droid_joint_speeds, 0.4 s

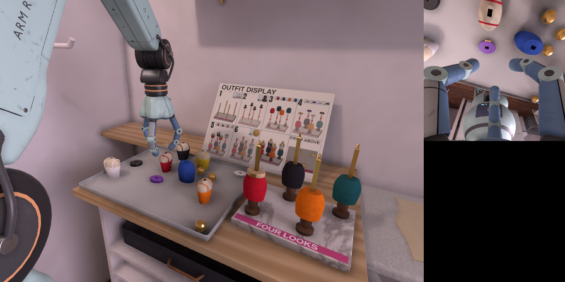R joints 2 19 104 0 52 117, 465 -19 122, -1 -1 -100, -48 -88 1, 51, tips 0 -33 146, 29 16 146, -29 17 147. Torso joints 303. Base. Camera -143 -244 385, 93 11 -36, 13 -99 3

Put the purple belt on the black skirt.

[-0.08, 0.14, 0.00, 0.00, -0.14, 0.10, 0.65, 0.000, 0.000, 0.000, 0.000, 0.000, 0.000, 0.000, 0.000, 0.000, 0.000, 0.000, 0.000, 0.000]
